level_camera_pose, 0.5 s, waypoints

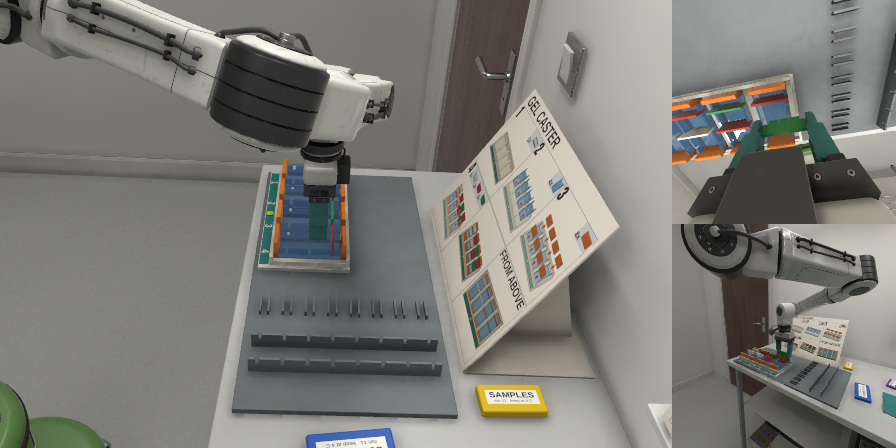R 0 606 891, 0 100 0, 0 0 -100, 59. Base. Camera 707, 3 57 82, 100 -5 0
R500652473500600500500500400059 B500500500

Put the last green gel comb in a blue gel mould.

R497654477500600500500500400049
